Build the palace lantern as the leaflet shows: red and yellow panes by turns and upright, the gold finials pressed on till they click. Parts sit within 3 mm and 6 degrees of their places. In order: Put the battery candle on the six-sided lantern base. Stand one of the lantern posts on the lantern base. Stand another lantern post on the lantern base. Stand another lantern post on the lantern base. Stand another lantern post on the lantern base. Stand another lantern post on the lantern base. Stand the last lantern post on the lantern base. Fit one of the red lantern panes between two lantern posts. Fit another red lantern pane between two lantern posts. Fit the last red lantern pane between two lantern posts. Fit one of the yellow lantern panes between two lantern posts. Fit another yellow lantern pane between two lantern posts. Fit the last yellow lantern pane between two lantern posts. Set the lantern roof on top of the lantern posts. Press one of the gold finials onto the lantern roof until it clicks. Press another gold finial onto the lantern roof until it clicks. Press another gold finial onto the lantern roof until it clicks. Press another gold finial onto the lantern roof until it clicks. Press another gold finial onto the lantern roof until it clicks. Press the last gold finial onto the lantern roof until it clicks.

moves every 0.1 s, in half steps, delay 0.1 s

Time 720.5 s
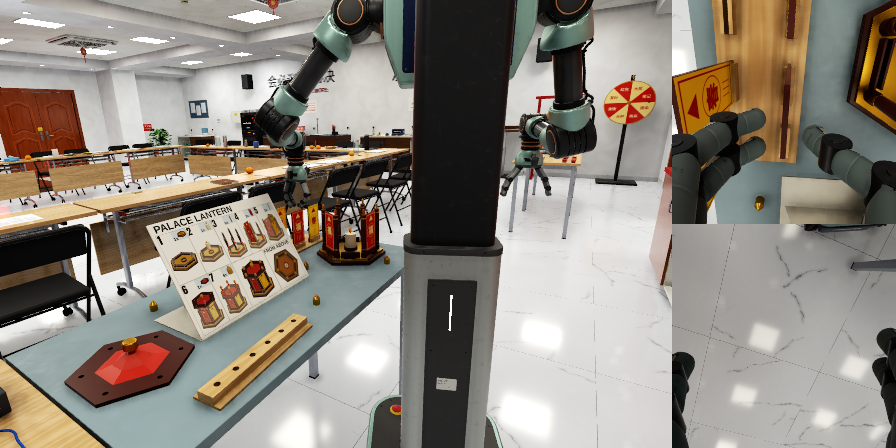C516 R668571576500600500401500517126t500425646i512574647m488574647e654519497 L462580595496600502584504446026t500522645i512479647m488479647e461502516

hold
L499522497t500497500i500504500m500504500
L497546497t500496500i500505500m500505500
L500554496m500505500
L501540496t500496500i500504500m500504500
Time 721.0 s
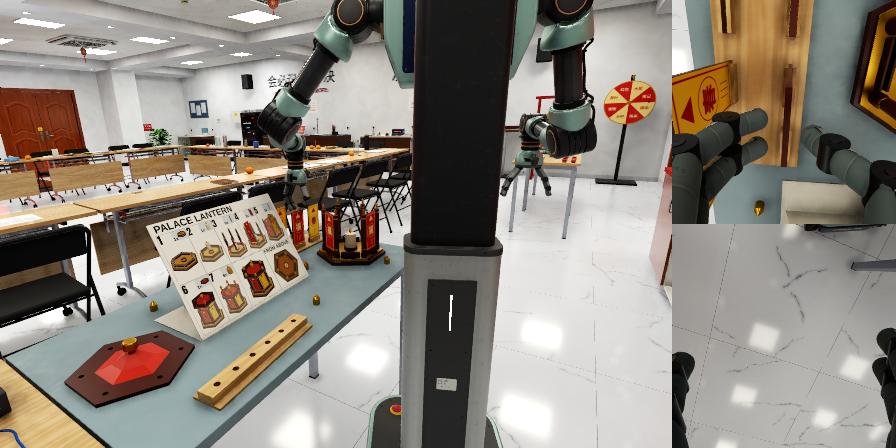C516 R668571576500600500401500517126t500425646i512574647m488574647e654519497 L462584595496600502584504446021t500520645i512481647m488482647e464504517

L503522497t500499500i500502500
L501506498t500494498i500505498m500505498
Lt500499500i500501500m500502500
Lt500494498i500505498m500505498
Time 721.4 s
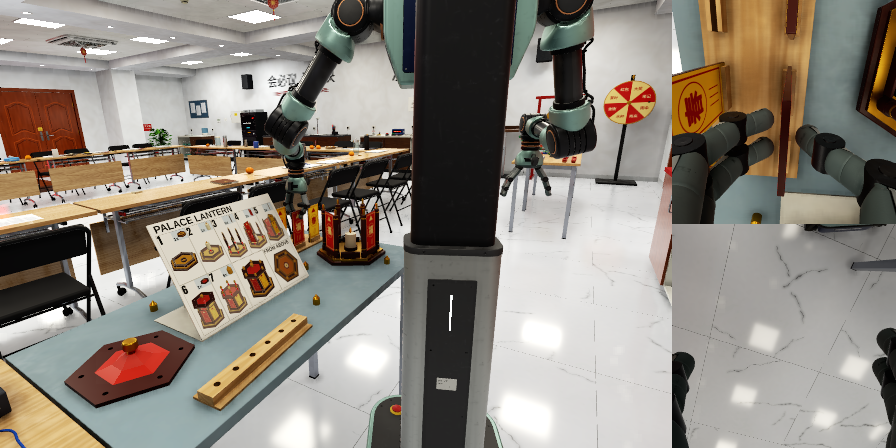C516 R668571576500600500401500517126t500425646i512574647m488574647e654519497 L462590595496600502584504446014t500517645i512485646m488486646e467507517

Lt500501501i500499501m500500501
L501500498t500500501i500501501m500502501
Lt500499501i500502501m500503501
L501500498t500497501i500504500m500504500
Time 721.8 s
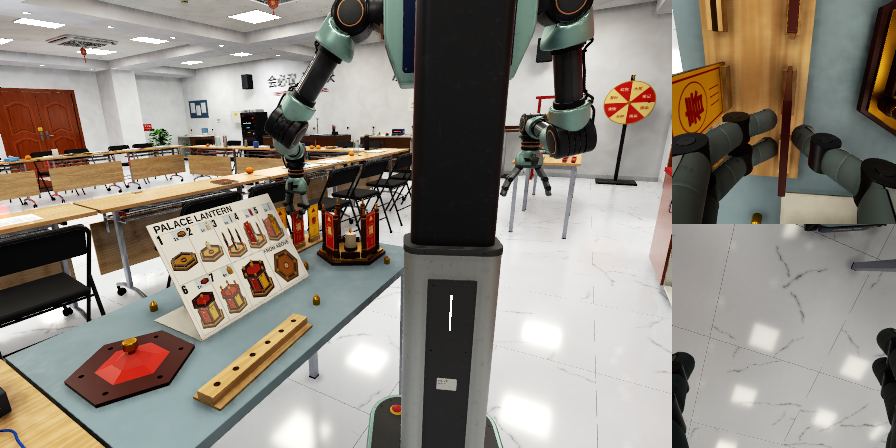C516 R668571576500600500401500517126t500425646i512574647m488574647e654519497 L462590595496600502584505446010t500514645i512487646m488489647e467507518

Lt500496501i500505500m500505500
Lt500496500i500505500m500505500
L501494498t500499500i500505500m500501500
L501480498t500498499i500501500m500502499
